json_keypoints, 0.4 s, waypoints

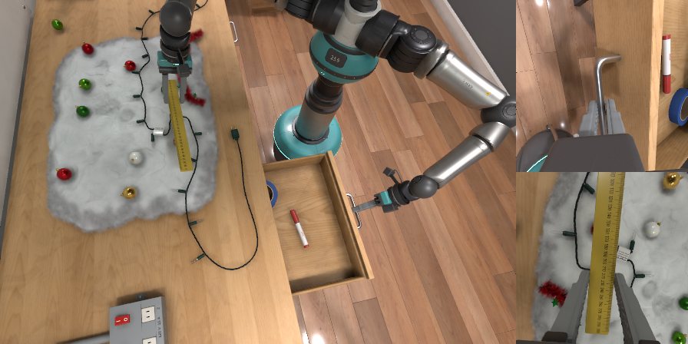R 492 -321 280, 33 -5 -94, 72 -64 28, 33. L 383 322 34, 41 -42 -81, 57 -57 59, 10. Camera 779 129 935, -33 -17 -93, -55 83 4
{"right": {"points": [452.4, -315.6, 393.3, 472.5, -304.6, 272.5, 510.6, -338.3, 287.4]}, "left": {"points": [334.3, 373.2, 131.0, 391.9, 314.0, 42.8, 374.8, 331.0, 25.3]}}

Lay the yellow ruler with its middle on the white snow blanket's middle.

{"right": {"points": [469.7, -458.9, 382.2, 500.8, -458.7, 264.3, 531.6, -484.7, 280.4]}, "left": {"points": [333.0, 377.6, 130.6, 388.3, 322.6, 38.8, 376.8, 334.2, 27.2]}}
